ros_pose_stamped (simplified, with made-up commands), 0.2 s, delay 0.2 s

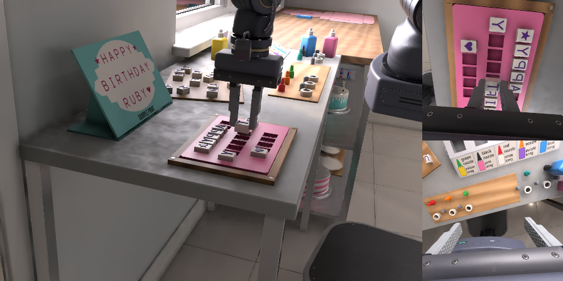R 365 -95 270, 0 0 -100, 0 -100 0, 110. L 309 536 46, 0 0 -100, 98 18 0, 25. Camera 16 1236 322, 42 -82 -39, -88 -48 6
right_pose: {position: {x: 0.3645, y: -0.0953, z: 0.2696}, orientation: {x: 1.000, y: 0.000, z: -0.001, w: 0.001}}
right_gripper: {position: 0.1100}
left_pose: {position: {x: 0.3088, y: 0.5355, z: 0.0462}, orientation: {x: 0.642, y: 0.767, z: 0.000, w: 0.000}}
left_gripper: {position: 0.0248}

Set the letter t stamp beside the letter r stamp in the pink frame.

right_pose: {position: {x: 0.3646, y: -0.0953, z: 0.2696}, orientation: {x: 1.000, y: 0.000, z: -0.001, w: 0.000}}
left_pose: {position: {x: 0.3085, y: 0.5344, z: 0.0303}, orientation: {x: 0.642, y: 0.767, z: -0.001, w: 0.000}}
left_gripper: {position: 0.0158}
